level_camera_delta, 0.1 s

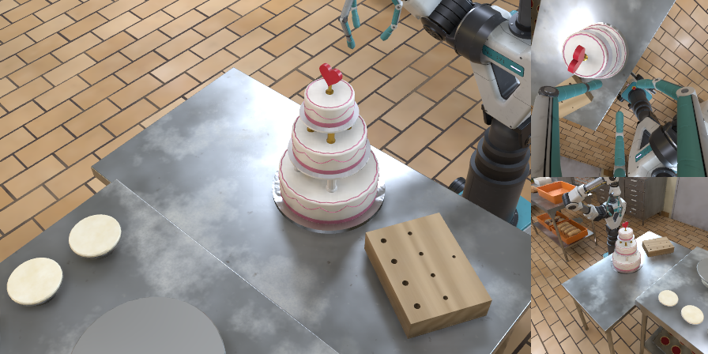R 164 864 1184, 3 100 1, 69 -3 72, 70, tips 0 -42 200, 36 20 199, -35 21 199. Base. Camera 1292, -4 74 67, 100 6 0

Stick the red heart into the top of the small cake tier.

done
